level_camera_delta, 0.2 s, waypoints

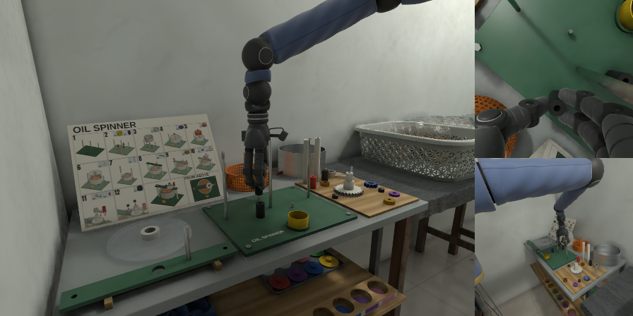R 55 280 783, 0 100 0, -39 0 -92, 10, tips 0 -16 176, 15 16 177, -15 17 178. Base. Camera 353, -1 25 97, 100 4 0

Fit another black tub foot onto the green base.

R501501501498500502490t500513494i500491497m500489495 B500500500
